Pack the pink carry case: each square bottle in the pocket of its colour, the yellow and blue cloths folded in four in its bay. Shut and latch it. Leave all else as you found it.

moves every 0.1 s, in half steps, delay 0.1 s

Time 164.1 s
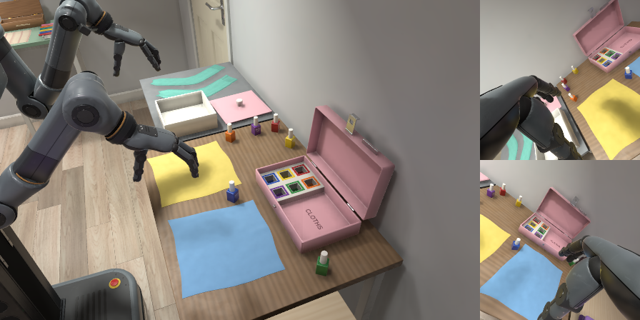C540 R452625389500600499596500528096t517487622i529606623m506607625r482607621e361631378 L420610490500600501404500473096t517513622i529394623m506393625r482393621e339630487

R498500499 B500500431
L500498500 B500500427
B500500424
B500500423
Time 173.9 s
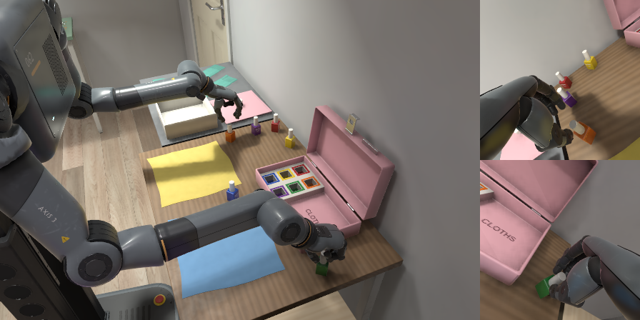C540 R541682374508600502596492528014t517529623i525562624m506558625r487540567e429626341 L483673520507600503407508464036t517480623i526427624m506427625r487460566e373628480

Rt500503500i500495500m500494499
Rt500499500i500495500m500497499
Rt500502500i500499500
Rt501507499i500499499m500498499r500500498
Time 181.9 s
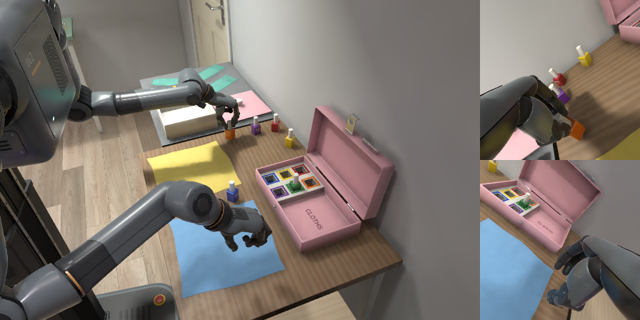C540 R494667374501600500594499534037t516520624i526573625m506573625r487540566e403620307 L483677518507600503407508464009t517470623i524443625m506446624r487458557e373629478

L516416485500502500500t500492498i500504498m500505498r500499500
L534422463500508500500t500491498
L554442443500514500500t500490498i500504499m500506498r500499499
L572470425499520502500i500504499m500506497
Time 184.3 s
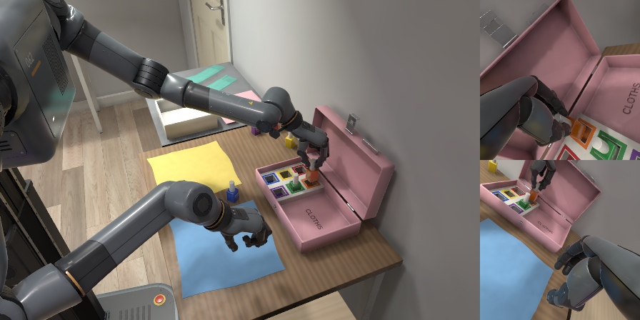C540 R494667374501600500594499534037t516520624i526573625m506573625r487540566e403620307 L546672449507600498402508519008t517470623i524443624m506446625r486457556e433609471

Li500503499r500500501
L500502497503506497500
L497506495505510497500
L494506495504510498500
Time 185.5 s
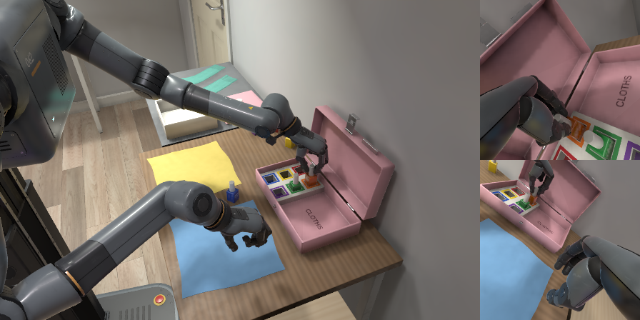C540 R494667374501600500594499534037t516520624i526573625m506573625r487540566e403620307 L545676447509600501404509528008t517470623i524444624m506446625r486457557e433609471

L500510500
L500510500
L500508500
L498508499
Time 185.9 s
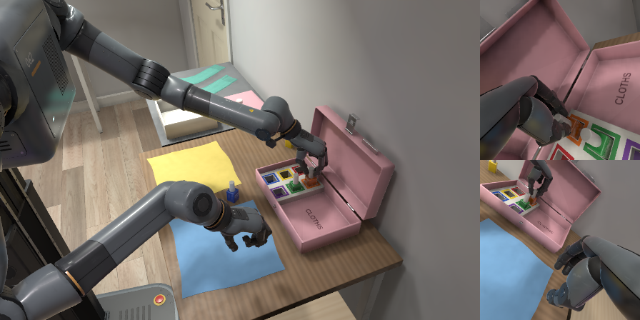C540 R494667374501600500594499534037t516520624i526573625m506573625r487540566e403620307 L546679447509600501404509528008t517470623i524444624m506446625r486457557e434609469

L498510499
L500506500
hold
hold
Lt499494499i500502500
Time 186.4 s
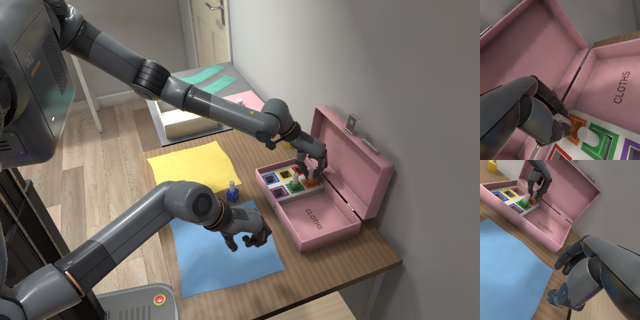C540 R494667374501600500594499534037t516520624i526573625m506573625r487540566e403620307 L546680447509600501404509528009t517470624i524444625m506446625r486457557e434609468

Lt500498500i500501500m500502499
Lt500501500i500499500m500499500
hold
Lt500502500i500498500m500498500
Lt500502500i500497500m500497500
Lt500505500i501493500m500493500r500500501
Lt500509500i501488500m500485500r500501505
Lt500509500i501487500m500485500r500502506
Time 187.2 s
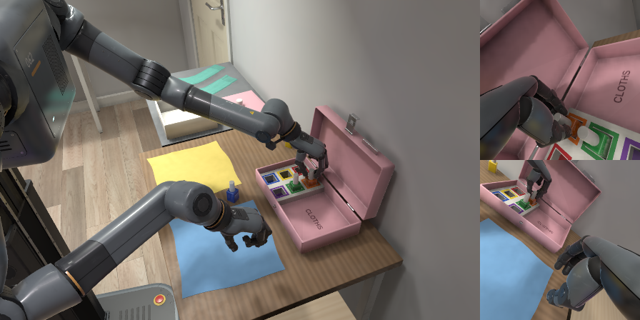C540 R494667374501600500594499534037t516520624i526573625m506573625r487540566e403620307 L545680447509600501404508528019t517475624i525438625m506440625r486457558e434609468

Lt500505500r500502507
Lt499500500
Lr500500503
Lt500499500r500500502
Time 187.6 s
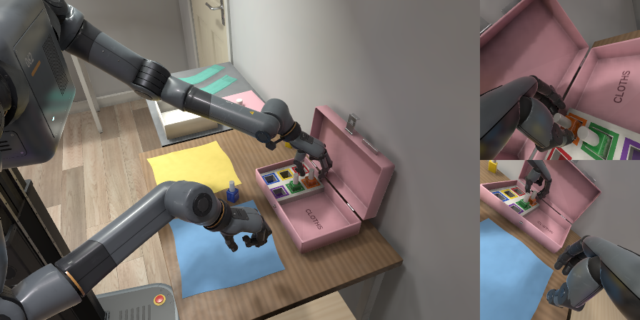C540 R494667374501600500594499534037t516520624i526573625m506573625r487540566e403620307 L545680447509600501404509528037t517481624i526427625m506428625r487460565e434609468

hold
L500498500
hold
L499496502
L499480502
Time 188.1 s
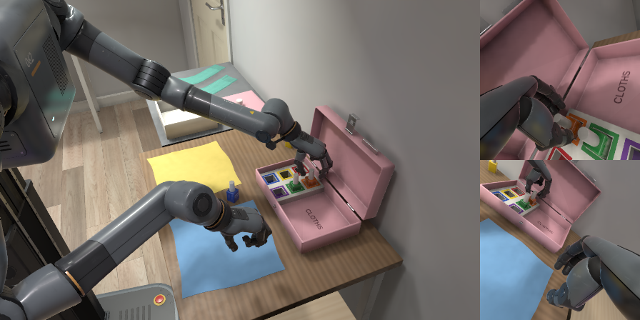C540 R494667374501600500594499534037t516520624i526573625m506573625r487540566e403620307 L545680447509600501404509528036t517480624i526427625m506427625r487460567e434609469

L499462502
L493444508
L486432522500496500500
L469450555499486502500
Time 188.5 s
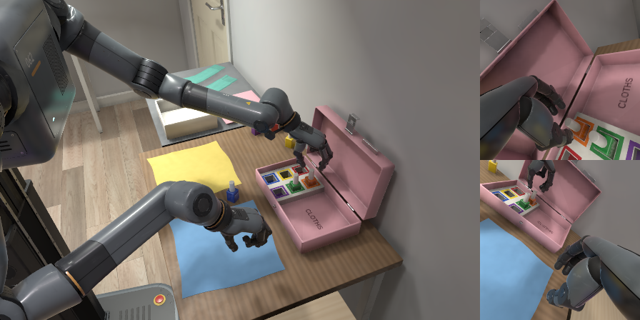C540 R494667374501600500594500534037t516520624i526573625m506573625r487540566e403620307 L544668450510600501404509526036t517480624i526427625m506427625r487460567e430611475

L451478587499478502500
L446496609497474500500
L451502616497472500500
L465504620499472502500
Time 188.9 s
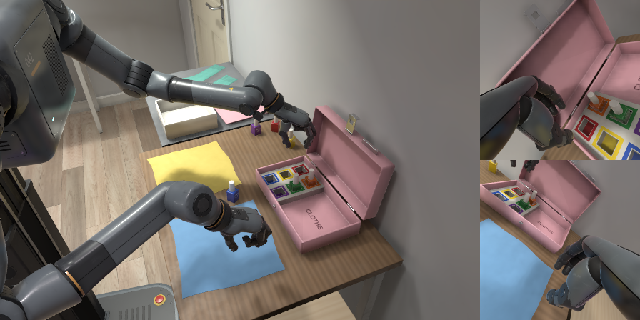C540 R494667374501600500594499534037t516520624i526573625m506573625r487540566e403620307 L534665469509600501401509510036t517480624i526427625m506427625r487460567e420615484

L478504624499474502500e475492539
L487504626499474502500e487486536
R500500500 L493504625499474502500
L493504625499474502500
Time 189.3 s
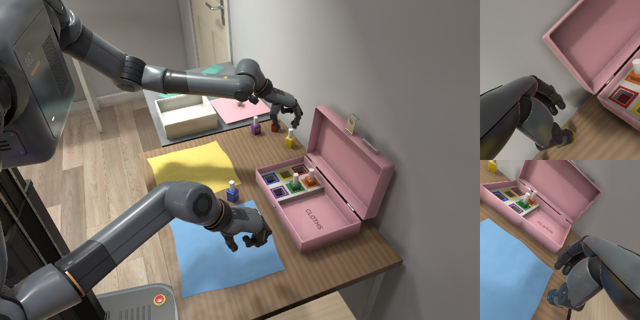C540 R494667374501600500594499534037t516520624i526573625m506573625r487540566e403620307 L530666499508600502401508488036t517480624i526427625m506427625r487460567e413614494

L493504625500474500500
L491514618498480499500
L487526610500486500500
L485528585
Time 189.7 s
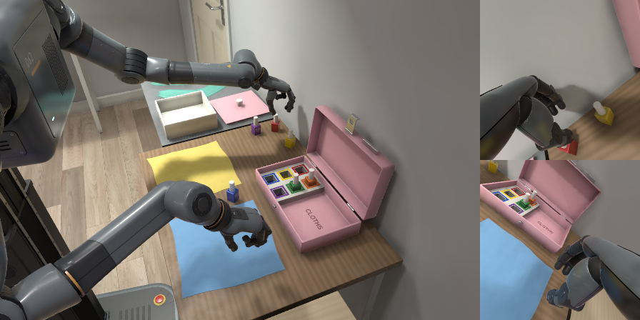C540 R494667374501600500594499534037t516520624i526573625m506573625r487540566e403620307 L528669523507600502404508474036t517480624i526427625m506427625r487460567e414611497

L489522556501498498500
L494512529
L498502509
hold
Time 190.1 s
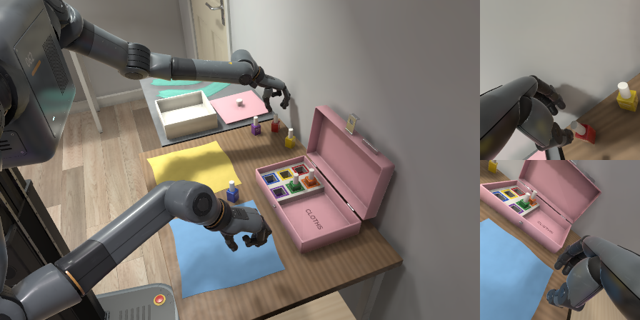C540 R494667374501600500594499534037t516520624i526573625m506573625r487540566e403620307 L526673533508600502404508472036t517480624i526427625m506427625r487460567e416608499

hold
L498516490t500497500i500502500m500503500
L496530483t500494500i500505500m500505500
L496534486m500505500
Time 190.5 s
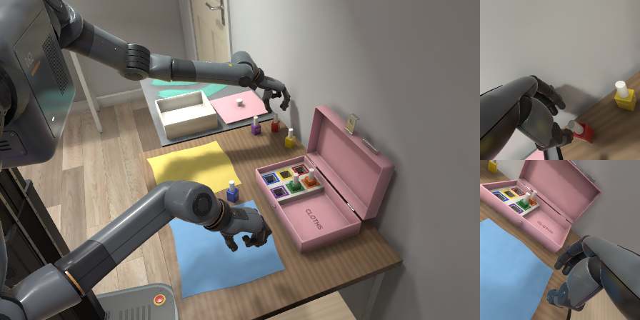C540 R494667374501600500594499534037t516520624i526573625m506573625r487540566e403620307 L526675532508600502404508472034t517479624i526428625m506429625r487460567e416608498

L498532493t500495500i500505500m500505500
L500526497t500495500i500505500m500505500
L500518500i500505500m500505500
L498510499t500495500i500505500m500506500
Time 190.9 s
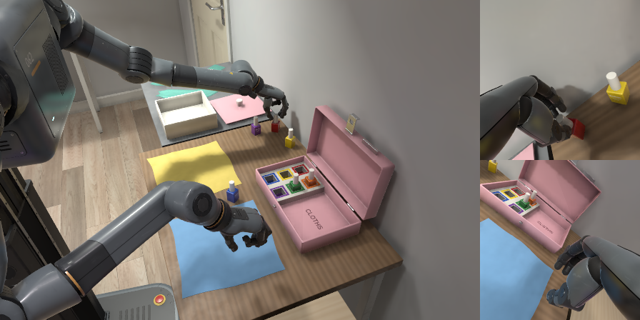C540 R494667374501600500594499534037t516520624i526573625m506573625r487540566e403620307 L526682531508600502404508472019t517471624i525435625m506436625r487460567e418609495

Lt500495500i500505500m500506500
Lt500495500i500505500m500506500
Lt500495500i499505500m500506500
Lt500500499m500506500
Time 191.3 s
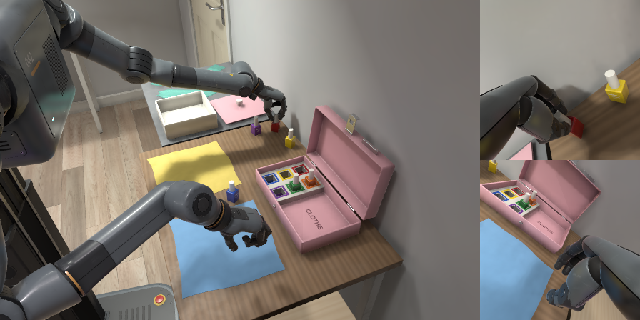C540 R494667374501600500594499534037t516520624i526573625m506573625r487540566e403620307 L525682531508600502404508472010t517468624i525440625m506442625r487460567e418610495

Lt500496499i500502499m500502499
Lt501491497i500503499m500502498r500500498
Lt501486496i500503498m500503497r500500497
L500496500i500504498
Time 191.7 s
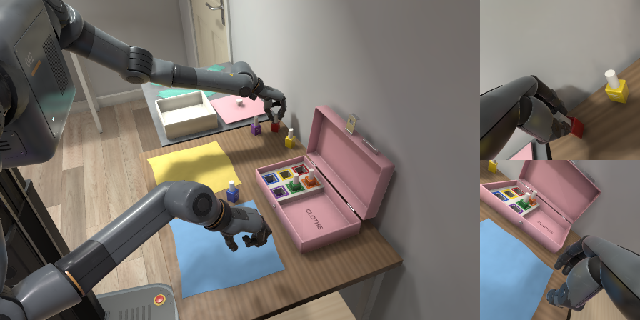C540 R494667374501600500594499534037t516520624i526573625m506573625r487540566e403620307 L525682531508600502404508472009t517467624i525441625m506443625r487460566e418610495

L500474500i500505498m500505498r500500497
L500448500r500500497
L501424493
L499410483500502500500r500500497
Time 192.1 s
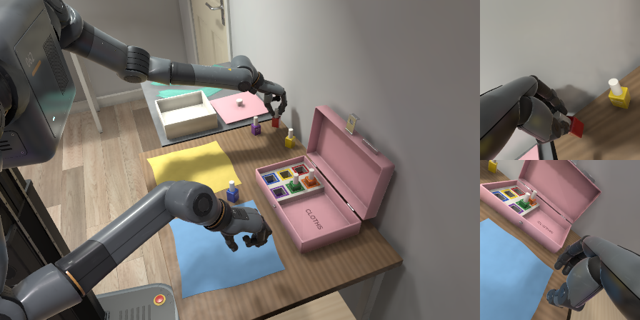C540 R494667374500600500594500534037t516520624i526573625m506573625r487540566e403620307 L525674530508600502404508472008t517466623i525440624m506443625r487459562e415610497

L501416453500514500500
L500436421499528502500e476494522
L499462394499538502500r500499497
L499486375499544502500
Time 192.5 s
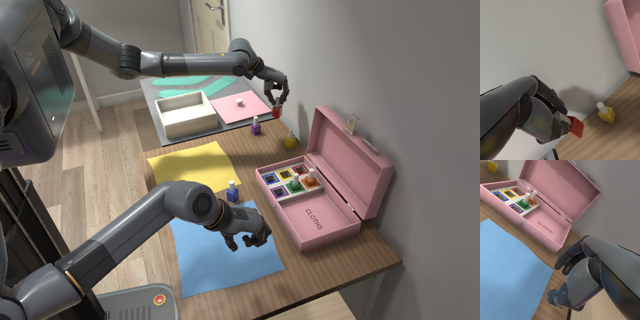C540 R494667374501600500594499534037t516520624i526573625m506573625r487540566e403620307 L525658518508600502401508485008t517466623i525440624m506443625r487459560e409609502

L498498367500546500500
L498502367500546500500
L506502368499544502500r500499499
L521500371497546500500
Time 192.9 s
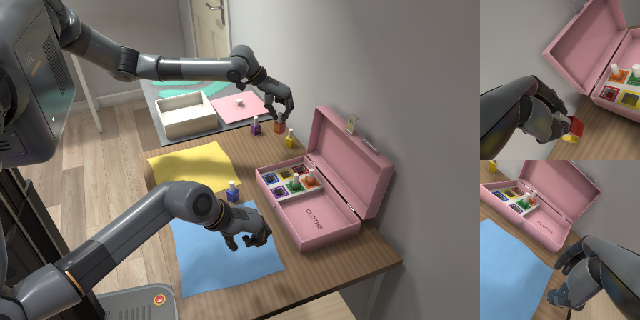C540 R494667374501600500594499534037t516520624i526573625m506573625r487540566e403620307 L525658489508600500402508519008t517466623i525440624m506443625r487458557e408611501

L548504386498546499500
L569512407500540500500
L563532436500528500500
L541552464498514499500
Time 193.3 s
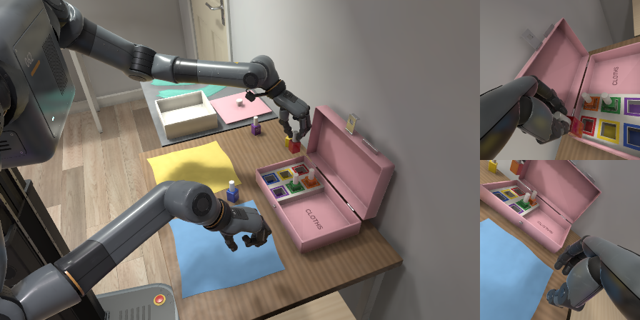C540 R494667374501600500594499534037t516520624i526573625m506573625r487540566e403620307 L537661465507600497414507550008t517466623i525440624m506443625r486458556e426606491

L517558486498506499500
L503548497
L499530502
hold
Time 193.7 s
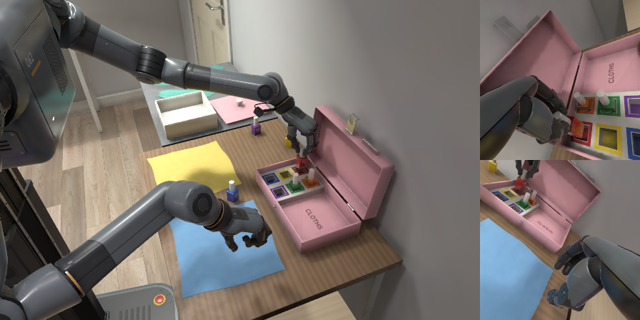C540 R494667374501600500594499534037t516520624i526573625m506573625r487540566e403620307 L539672463507600496415508553008t517466623i525440624m506443625r486458556e431606485

hold
hold
L498500499500498500500
L496504499500496497500
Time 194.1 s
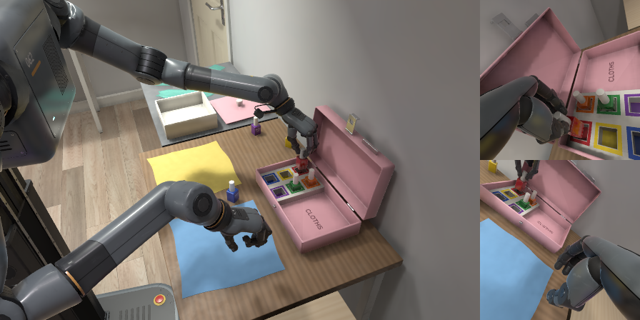C540 R494667374501600500594499534037t516520624i526573625m506573625r487540566e403620307 L540672463507600496415508552008t517466623i525440624m506443625r486458556e430606485

L493506499501494496500
L493510499501494496500
L497510497
L498512499
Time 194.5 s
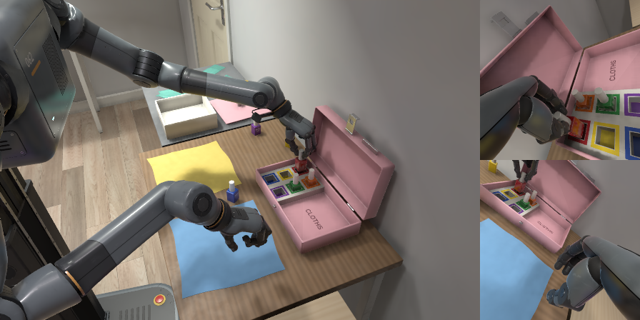C540 R494667374501600500594499534037t516520624i526573625m506573625r487540566e403620307 L539673463510599497413510549008t517466623i525440624m506443625r486458556e428608485

L500512500
L500510500
L500510500
L499510502
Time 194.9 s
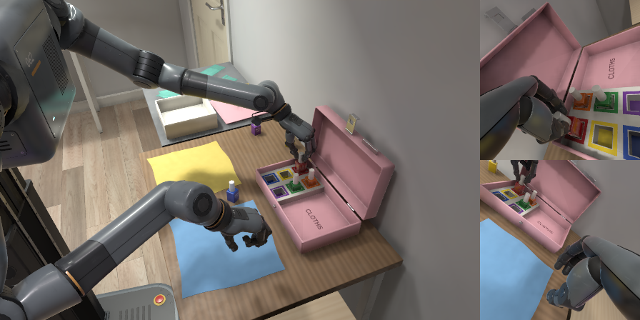C540 R494667374501600500594499534037t516520624i526573625m506573625r487540566e403620307 L539676463510599497413510549008t517466623i525440624m506443625r486458556e428608484

L500510500
L500510500
L500510500t502490497m500506497
L498510499
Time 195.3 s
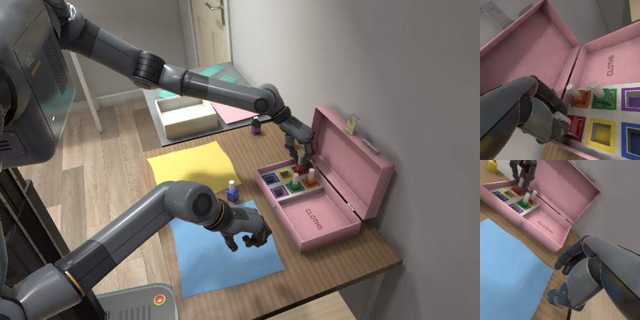C540 R494667374501600500594499534037t516520624i526573625m506573625r487540566e403620307 L539679463510599497413510549008t517466623i525440624m506443625r486458556e429608483

L498510499
hold
hold
L500500500500498500500
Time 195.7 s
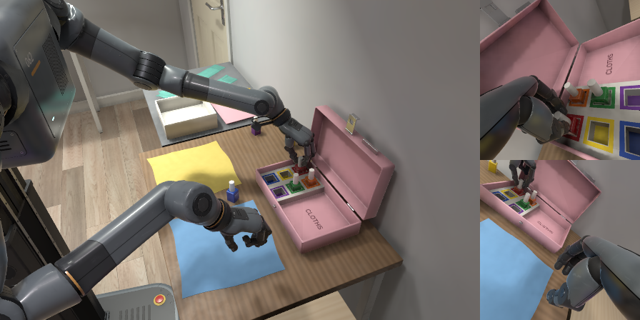C540 R494667374501600500594499534037t516520624i526573625m506573625r487540566e403620307 L538680463510599497414510549008t517466623i525440624m506443624r486458556e429608482

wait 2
Lt501492498i500504499m500504498
Lt500497500i500502500m500501500
Lt500501500i500499500m500499500
Lt500501500i500499500m500499500
Lt500502500i500498500m500498500
Lt500502500i500497500m500498500
Lt500506500i501494500m500492500r500501502
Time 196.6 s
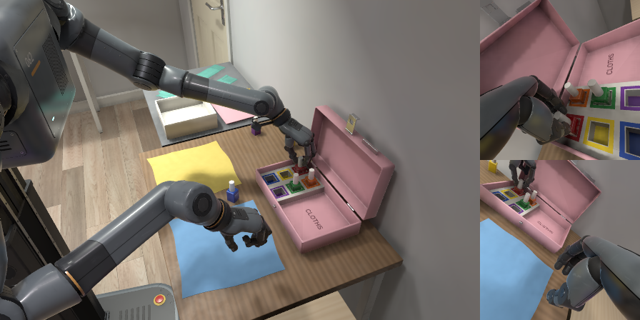C540 R494667374501600500594499534037t516520624i526573625m506573625r487540566e403620307 L539680463510599497413510548012t517468624i525438625m506441625r486458556e429609482

Lt500511500i501489500m500486500r500501505
Lr500501505
Lr500501506
Lr500501505
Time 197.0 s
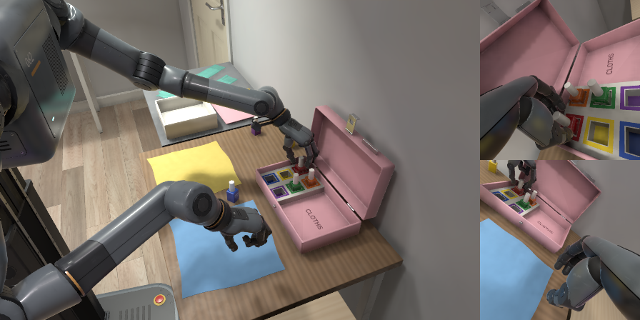C540 R494667374501600500594499534037t516520624i526573625m506573625r487540566e403620307 L538680463510599497413510548034t517478624i526428625m506428625r487459561e429609482

Lr500501505
hold
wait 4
L500498500
L500494500
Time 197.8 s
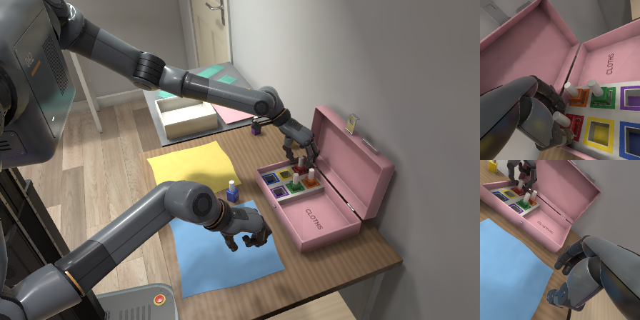C540 R494667374501600500594499534037t516520624i526573625m506573625r487540566e403620307 L539680463510599497413510548036t517480624i526427625m506427625r487460567e429609482

L500480500
L499462502
L498442506
L493432515500494500500
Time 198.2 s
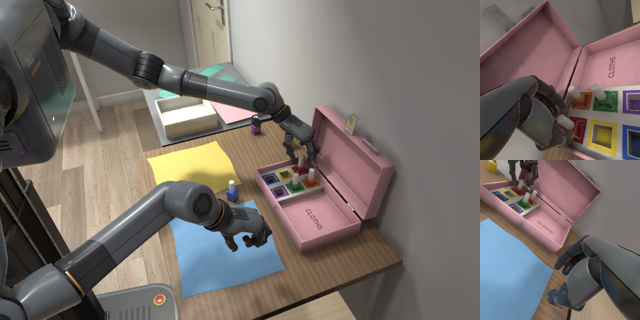C540 R494667374501600500594500534037t516520624i526573625m506573625r487540566e403620307 L538674463510599497413510548036t517480624i526427625m506427625r487460567e427609486

L483452533499472502500
L476482553497450503500
L484500574497438503500
L498506585499434502500
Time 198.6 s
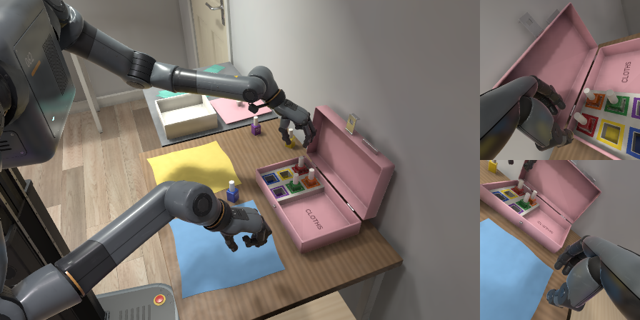C540 R494667374501600500594499534037t516520624i526573625m506573625r487540566e403620307 L535665470510600498405510530036t517480624i526427625m506427625r487460567e420612490

L508510592500434503500
L513516590499438504500
L511520594500452503500
L506528595502470501500
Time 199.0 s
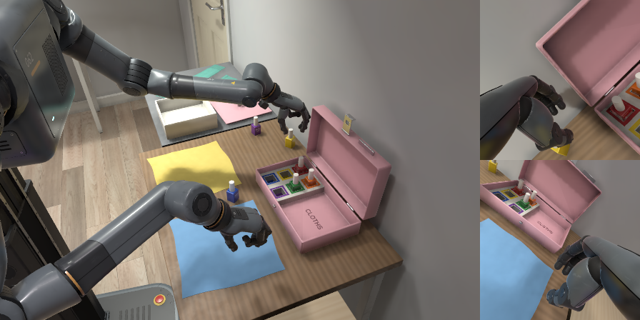C540 R494667374501600500594499534037t516520624i526573625m506573625r487540566e403620307 L537667492508600501403508477036t517480624i526427625m506427625r487460567e420614485

L502526578500486500500
L498524554
L501512527
L499504507
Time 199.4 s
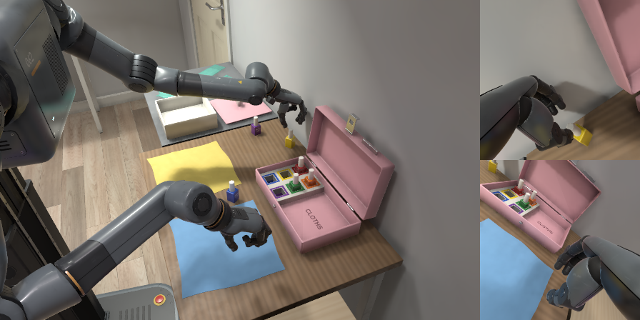C540 R494667374501600500594499534037t516520624i526573625m506573625r487540566e403620307 L537672506507600502406507468036t517480624i526427625m506427625r487460567e423612486

hold
hold
L497512492t500496500i500503500m500503500
L495526485t500494500i499505500m500505500
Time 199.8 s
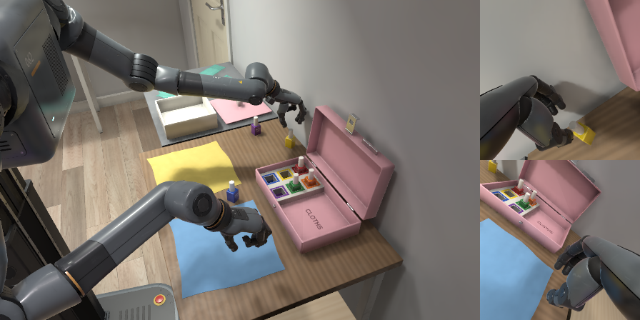C540 R494667374501600500594499534037t516520624i526573625m506573625r487540566e403620307 L537673507508600502406508468036t517480624i526427625m506427625r487460567e423612486

L496532486i499505500m500505500
L498530490t500495500i499505500m500505500
L498522496t500496500i499506500m500505500
L500514500t500496500i499506500m500505500
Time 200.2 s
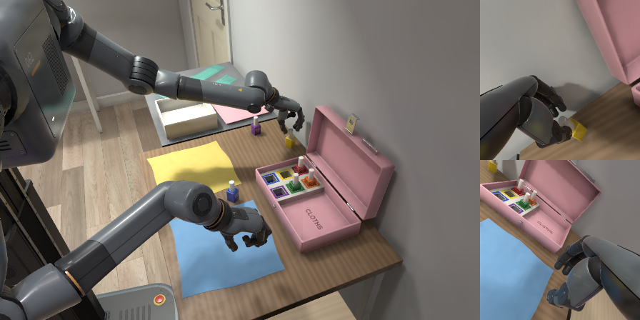C540 R494667374501600500594499534037t516520624i526573625m506573625r487540566e403620307 L536680504507600502406508468023t517473624i525433625m506433625r487460567e423613483

L500508500t500495500i499506500m500506500
Lt500495500i499506500m500506500
Lt500495500i499506500m500506500
Lt500495500i499506500m500506500
